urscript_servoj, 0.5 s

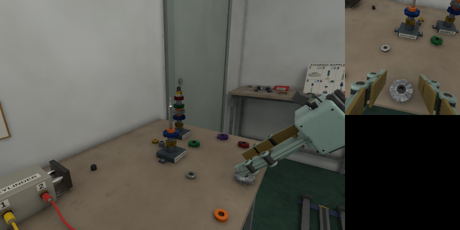R joints 79 48 143 108 47 -14, 360 -445 65, 71 4 -71, 6 -100 0, 73. Torso joints 164. Camera 266 49 351, 56 -77 -30, -81 -58 -2
servoj([1.3736, 0.8353, 2.4918, 1.8801, 0.8263, -0.2474])
rq_move(149)
set_torso([0.164])

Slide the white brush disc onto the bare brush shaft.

servoj([1.3728, 0.9070, 2.4917, 1.9641, 0.8586, -0.3390])
rq_move(207)
